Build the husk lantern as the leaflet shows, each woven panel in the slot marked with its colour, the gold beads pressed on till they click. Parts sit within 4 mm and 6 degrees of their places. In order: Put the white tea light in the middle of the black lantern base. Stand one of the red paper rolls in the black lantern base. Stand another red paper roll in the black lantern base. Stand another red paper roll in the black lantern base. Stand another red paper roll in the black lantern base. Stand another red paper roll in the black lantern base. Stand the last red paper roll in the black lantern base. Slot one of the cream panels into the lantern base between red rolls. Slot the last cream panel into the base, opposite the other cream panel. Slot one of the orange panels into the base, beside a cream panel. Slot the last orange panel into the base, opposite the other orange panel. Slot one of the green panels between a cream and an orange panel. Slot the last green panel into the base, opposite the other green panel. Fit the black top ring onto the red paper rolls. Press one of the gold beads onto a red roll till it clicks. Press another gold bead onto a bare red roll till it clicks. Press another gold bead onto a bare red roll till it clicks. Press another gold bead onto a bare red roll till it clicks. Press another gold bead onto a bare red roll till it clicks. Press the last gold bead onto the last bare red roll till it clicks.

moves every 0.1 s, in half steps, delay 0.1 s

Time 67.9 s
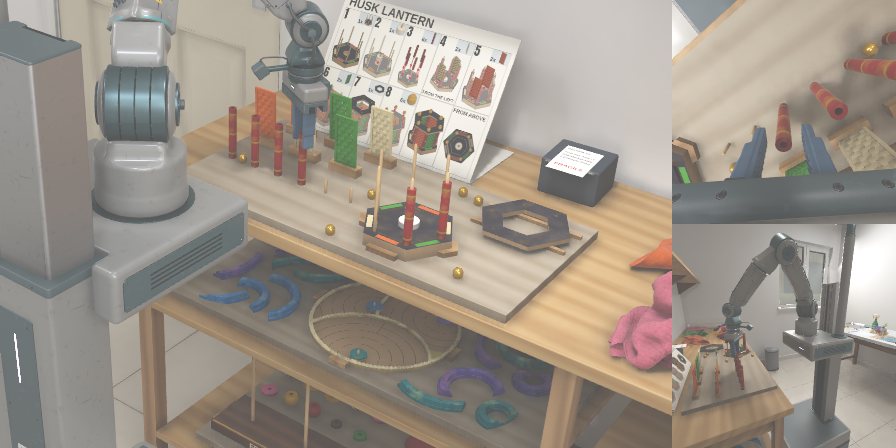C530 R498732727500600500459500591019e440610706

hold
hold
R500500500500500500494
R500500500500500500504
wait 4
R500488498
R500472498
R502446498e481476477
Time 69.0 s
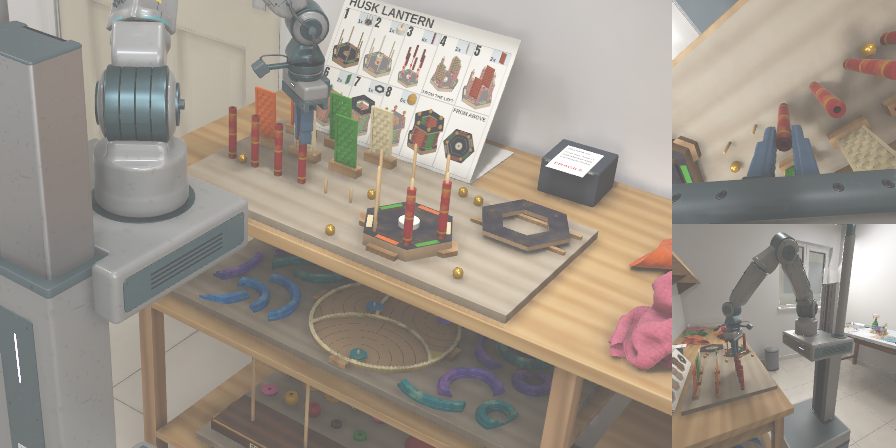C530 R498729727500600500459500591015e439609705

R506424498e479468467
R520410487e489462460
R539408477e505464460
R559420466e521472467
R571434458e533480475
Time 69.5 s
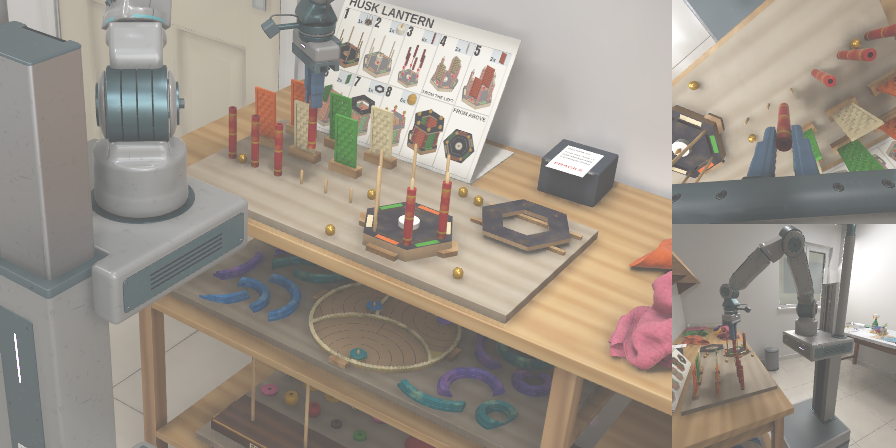C530 R506707722500600500459500591015e438600695

R579446453e541488483
R584454449e548494488
R586462449e554500492
R588468449500500500500e558504494
R588472447e560510498
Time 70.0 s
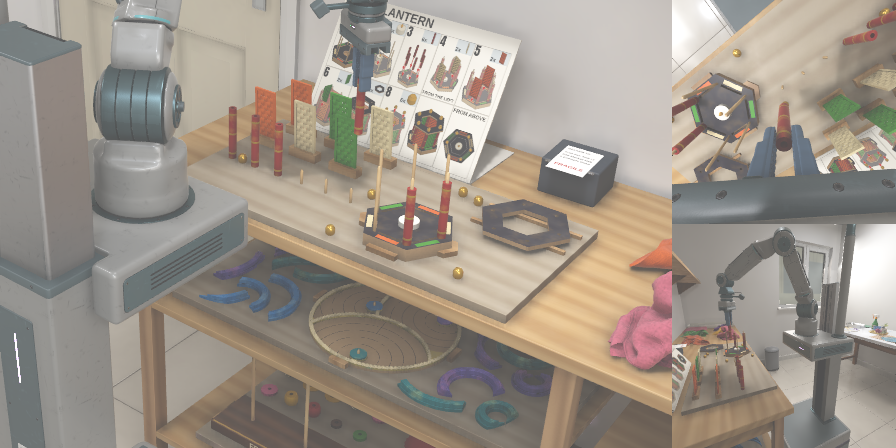C530 R531694708499600500459500591015e451598691

R588476449
R584480451
R580482451
R577486453
R573492458
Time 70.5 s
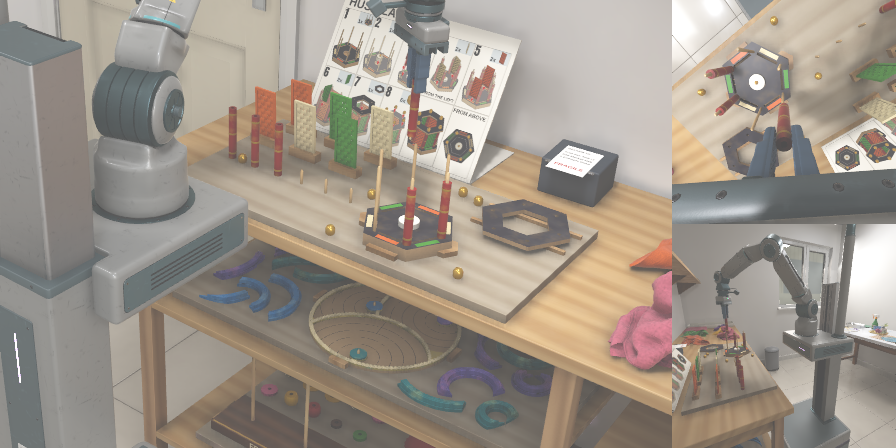C530 R551689695499600500459500591015e468602689

R565500462e554526500
R555508466
R533516481
R516520491
R504514498
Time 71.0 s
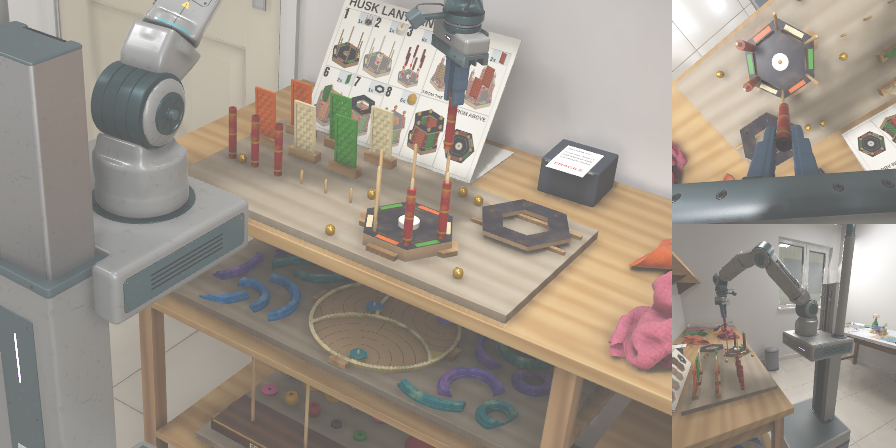C530 R563692688499600500459500591015e479607689

hold
hold
hold
R500506500
R500510500
R500514500
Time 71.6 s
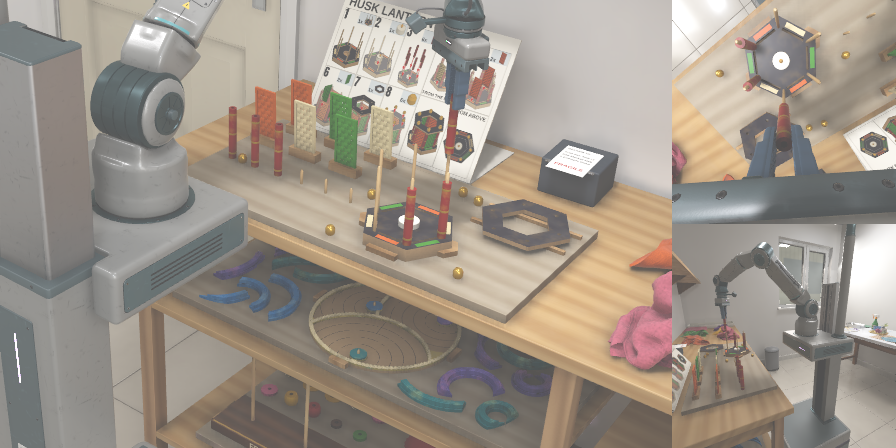C530 R562694688499600500459500591015e479608689

R500520500
R500534500
R500550500
R500562500
R500568500
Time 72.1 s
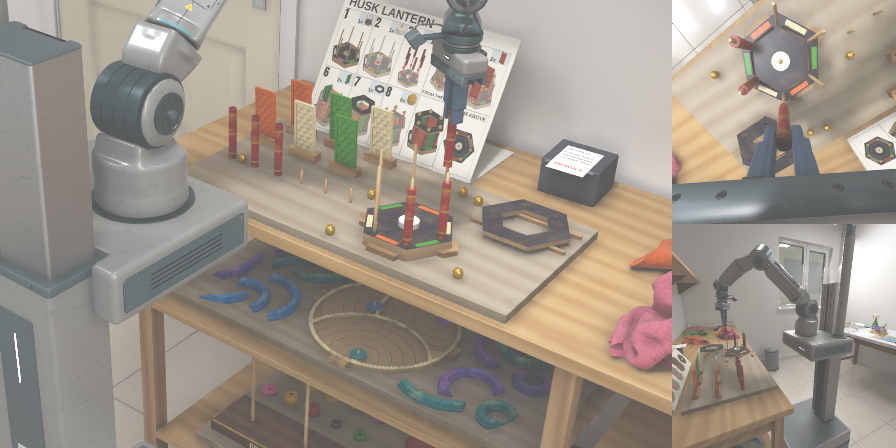C530 R562705688499600500459500591015e482611691

R500570500e517532519
R500570500
R500566500
R500556498
R500540500
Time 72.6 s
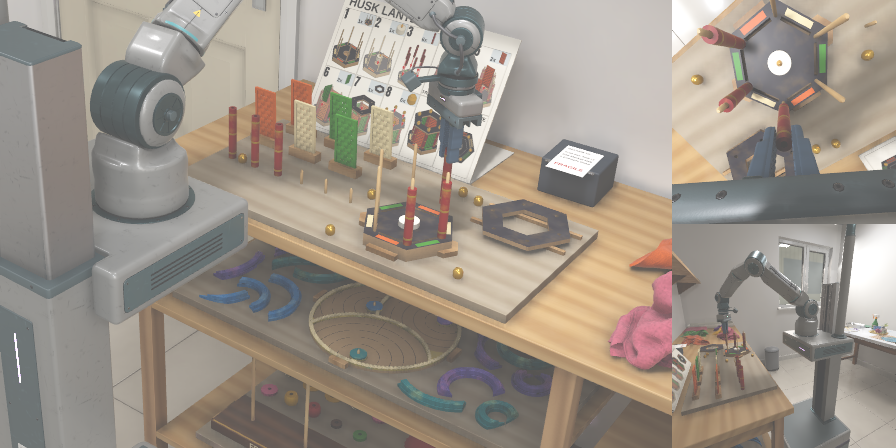C530 R562721688499600500459500591015e487619695

R498524500
R500510500
hold
hold
hold
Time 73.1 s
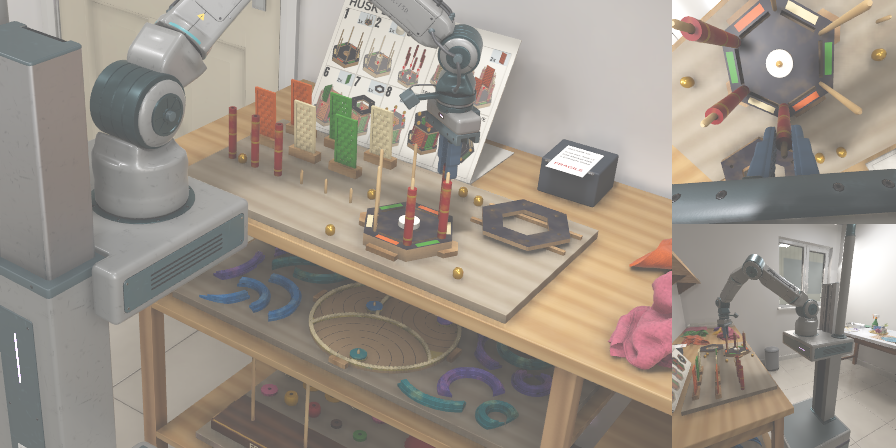C530 R562726688499600500459500591015e488621695

R500500500500500500521
hold
hold
hold
R500492500
R500480500
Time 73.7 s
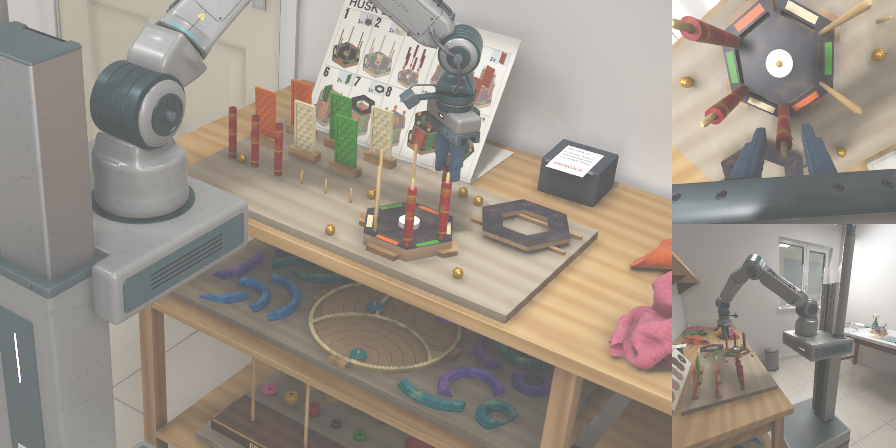C530 R562725688499600500459500591036e488620695

R498458500
R494434502
R482420509e460462495
R465420519
R445440534
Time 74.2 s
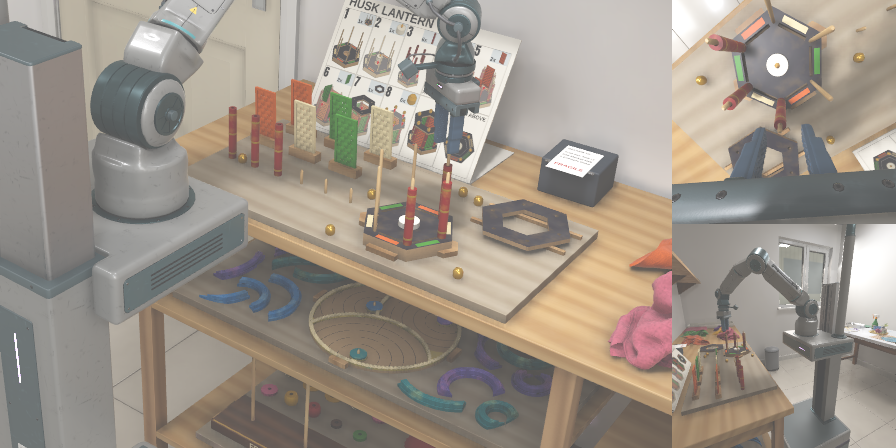C530 R559708690500600500459500591036e479612693

R425470546
R414494553
R410510555e428482514
R410518555e430488516
R410522555e434490512
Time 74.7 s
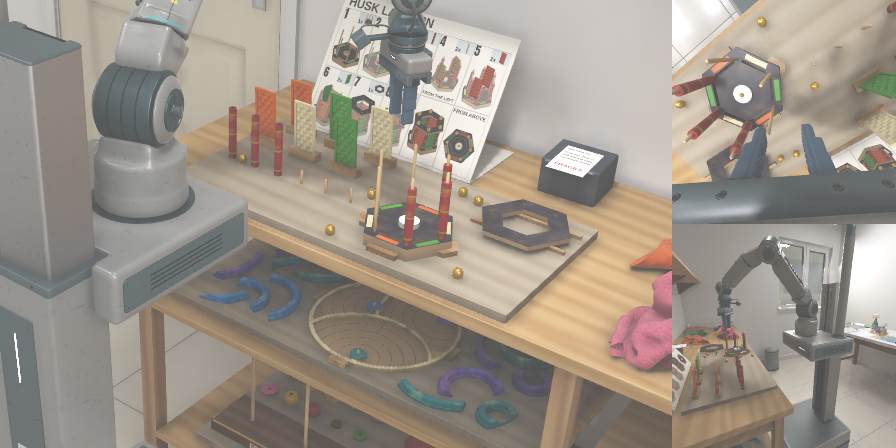C530 R536707704500600500459500591036e460604696

R410520555e436490508
R410520555e438492506
R412520555e442496506
R416520553e444500508
R420520549e448502508
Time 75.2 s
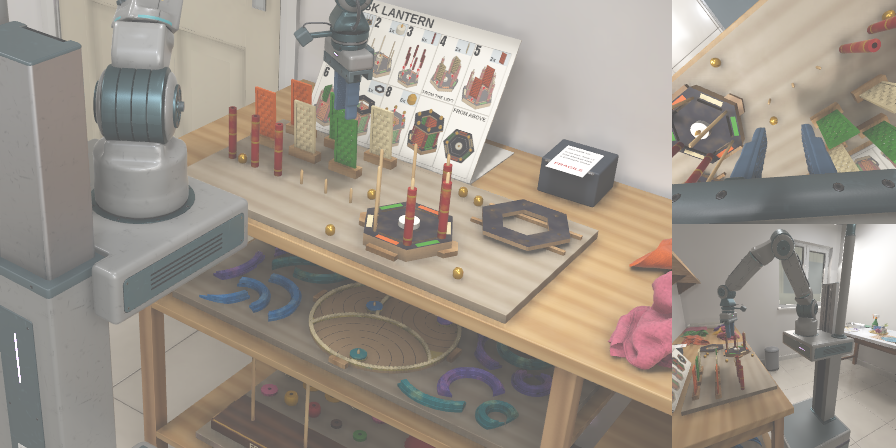C530 R512712719500600500459500591036e444603698

R421522547e450504508
R425524546e454508508
R427526544e458510507
R433528540e462512509
R441530536e466516513
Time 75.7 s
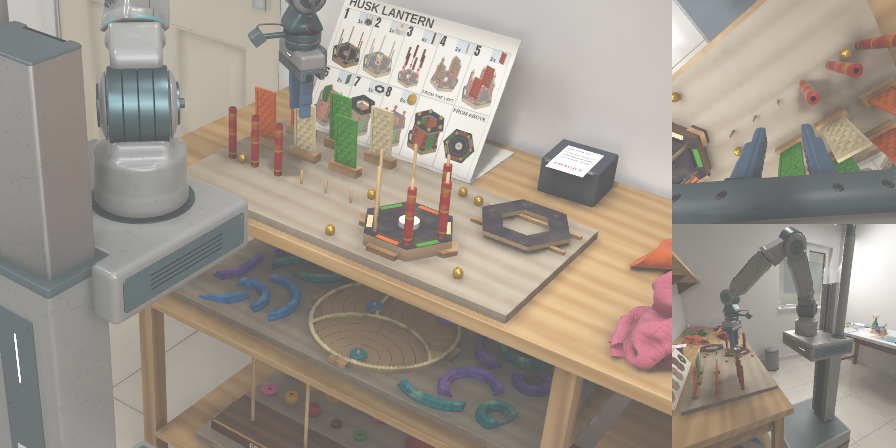C530 R491720732500600499459500591036e431605701

R455532527e478516515
R474530515e490514514
R492522504e500510510
Re502504504
hold
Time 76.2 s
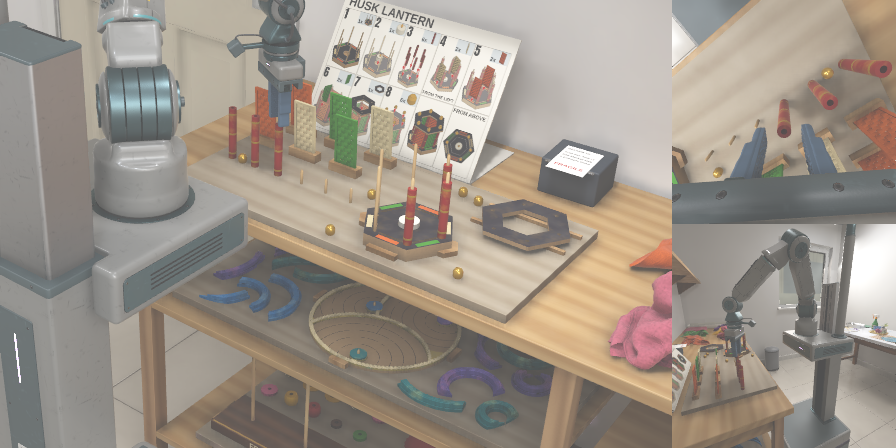C530 R486725735500600499459500591036e428608704

hold
hold
R500506500
R500514500
R502522500
R502526502
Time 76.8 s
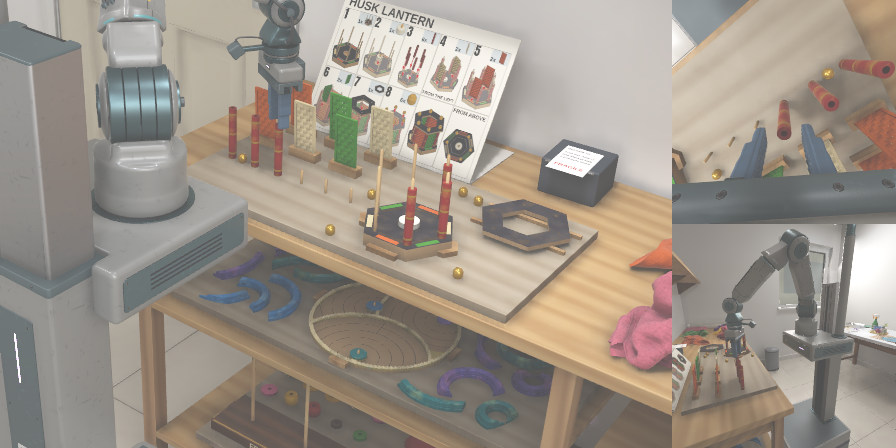C530 R486727735500600500459500591036e429609705

R500524500
R500518500
R500510500
R500502500
hold
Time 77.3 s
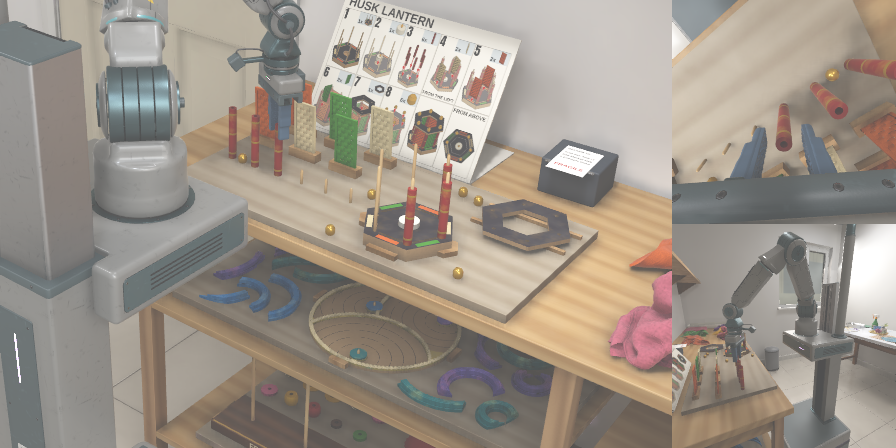C530 R486732736500600500459500591036e431611707

R500500500500500500474
R500500500
hold
hold
R500500500500500500494
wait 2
R500488500
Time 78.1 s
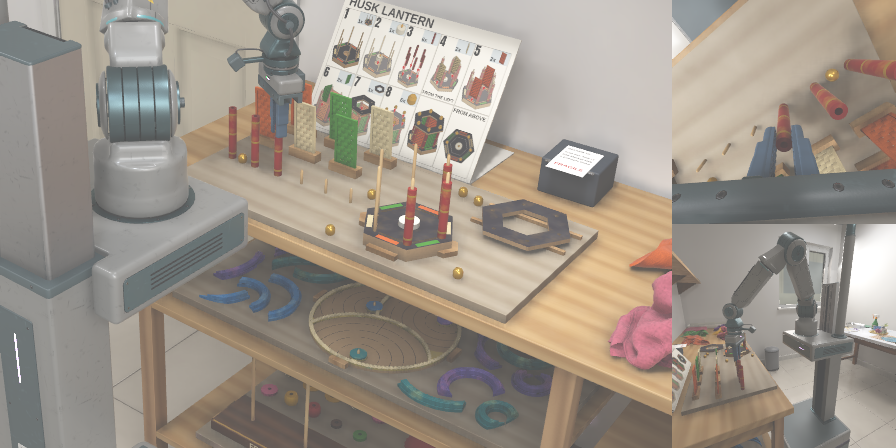C530 R486732736500600499459500591015e431612707

R500472498
R502452496
R506438492e487470468
R521430473e495464462
R536432451e511460458
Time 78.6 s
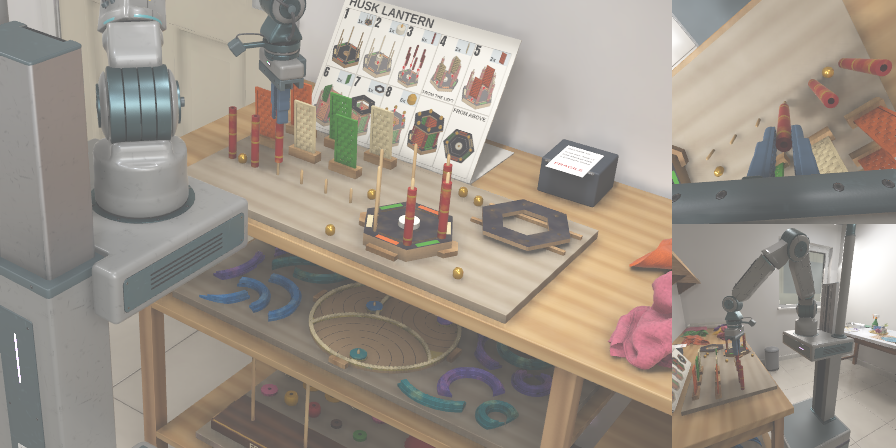C530 R487721734500600500459500591015e428604700

R550440434e523458455
R556450426e529464459
R557456422e531468461
R559460420e533472463
R561462418e533476465
